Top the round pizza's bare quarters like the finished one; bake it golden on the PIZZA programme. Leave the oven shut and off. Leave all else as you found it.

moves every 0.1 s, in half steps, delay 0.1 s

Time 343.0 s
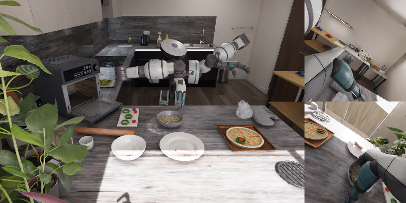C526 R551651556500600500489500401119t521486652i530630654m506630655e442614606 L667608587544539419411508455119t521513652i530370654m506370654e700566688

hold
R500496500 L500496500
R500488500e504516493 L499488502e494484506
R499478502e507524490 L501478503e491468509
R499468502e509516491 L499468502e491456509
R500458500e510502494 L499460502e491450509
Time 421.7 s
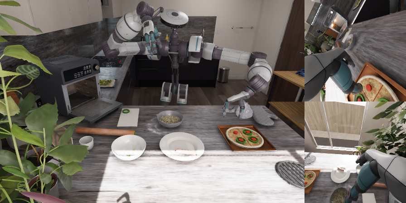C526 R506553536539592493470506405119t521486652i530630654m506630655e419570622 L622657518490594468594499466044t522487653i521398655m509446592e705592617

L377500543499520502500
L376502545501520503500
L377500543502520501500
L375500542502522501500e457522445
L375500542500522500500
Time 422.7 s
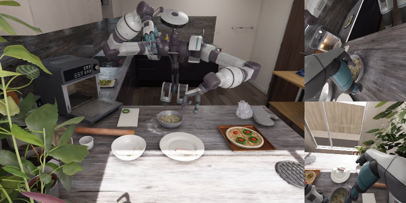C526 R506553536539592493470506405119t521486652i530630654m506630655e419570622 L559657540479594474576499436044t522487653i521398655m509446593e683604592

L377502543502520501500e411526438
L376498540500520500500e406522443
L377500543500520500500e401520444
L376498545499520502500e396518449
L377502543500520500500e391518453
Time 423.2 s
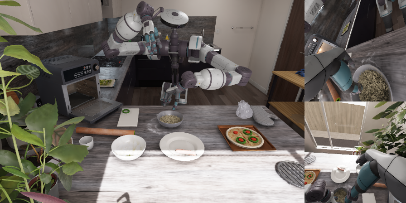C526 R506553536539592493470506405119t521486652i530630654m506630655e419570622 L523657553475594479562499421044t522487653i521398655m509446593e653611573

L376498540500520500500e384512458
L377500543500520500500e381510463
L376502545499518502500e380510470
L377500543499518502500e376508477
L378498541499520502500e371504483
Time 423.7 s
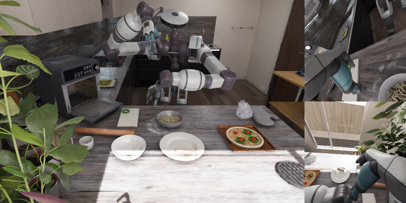C526 R506554536539592494470506405119t521486652i530630654m506630655e419570622 L489657564471594484547499412044t522487653i521398655m509446593e620614563

L377500543500520500500e369504491
L377506543500520500500e369506498
L386520539499518502500e378510507
L400540535499514502500e392518515
L425552526499510502500e421522516
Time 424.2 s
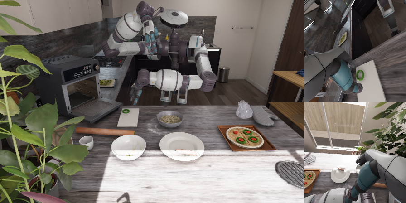C526 R506553536539592493470506405119t521486652i530630654m506630655e419570622 L460659574469595489531500405044t522487653i521398655m509446593e592615563

L453550516499506502500
L481532506
L496512503
hold
hold
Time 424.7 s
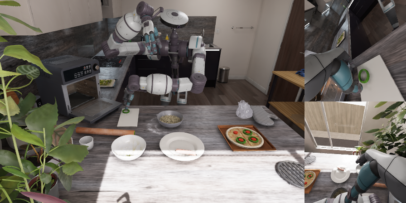C526 R506553536539592493470506405119t521486652i530630654m506630655e419570622 L449668579468594491526500403044t522487653i521398655m509446593e579619566

L500500500500502500500
hold
L499514497500500500500
L503538495
L503550495
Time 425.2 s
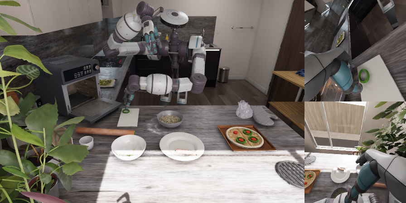C526 R506553536539592493470506405119t521486652i530630654m506630655e419570622 L449670578468594491525500403044t522487653i521398655m509446593e579621567

L502544496
L500528500
L499512502
L500502500
hold
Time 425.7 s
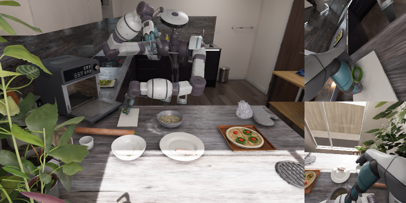C526 R506553536539592493470506405119t521486652i530630654m506630655e419570622 L449678578468594491526500403044t522487653i521398655m509446593e579625568

hold
hold
L500502500t499498500i500502500
Lt499494500i500505500
Lt500491500i501509500
Lt500489500i501511500
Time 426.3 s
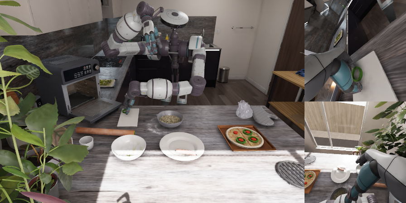C526 R506553536539592493470506405119t521486652i530630654m506630655e419570622 L449678578468594491526500403037t521482653i521402655m509446593e580625568

Lt501497500i501503500m500500499
Lt501495499i501506499m500500496
L500504500
Lt500494499i501507499m500500496
Lt500494500m500500496
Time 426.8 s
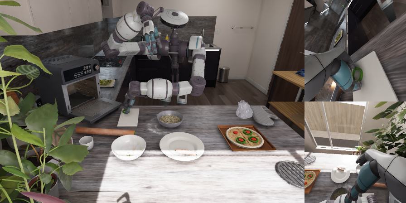C526 R506553536539592493470506405119t521486652i530630654m506630655e419570622 L449678578468594491526500403032t522478653i522406654m509446589e580625568

L501498498m500500496e500490496
L504476497t500494500i501506500m500500496e505480491
L510446494500496500500i501507500m500500496e514470487
L525418491500492500500t500493499m500500496e533460481
L545410483500486500500e554458479
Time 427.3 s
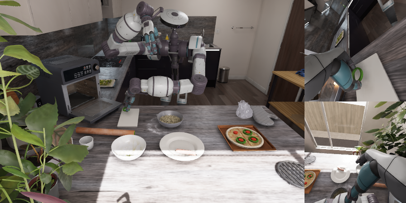C526 R505553536539592493470506405119t521486652i530630654m506630655e419570622 L452668577468594490529499404030t521477653i522407655m509446582e583619565

L572426475500480500500t500492499i500507499m500499497e584466479
L596450465500474500500e613478484
L611476458502470501500e631490493
L619492452502466501500e637494503
L620500453502466501500e638494513
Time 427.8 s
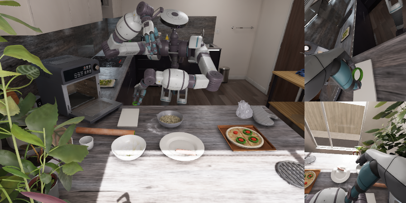C526 R506553536539592493470506405119t521486652i530630654m506630655e419570622 L474657568471594483548499413030t521477653i522407654m509445579e605614562

L619500455502466501500e634492522
L619498455501466498500e628490528
L619500455501466498500e625488533
L619504455500466500500e621486540
L619500452500468500500e618482547
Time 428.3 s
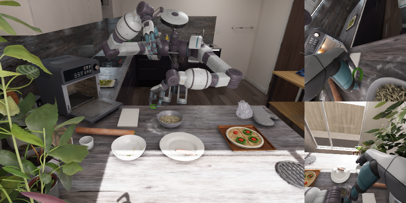C526 R506554536539592493470506405119t521486652i530630654m506630655e419570622 L509657555478594474576499435030t521477653i522407654m509445579e648611570

L619498452500468500500e611480551
L619502455501466498500e605480554
L618502457501466498500e600480558
L619496452500466500500e594474562
L619500452500466500500e588474565
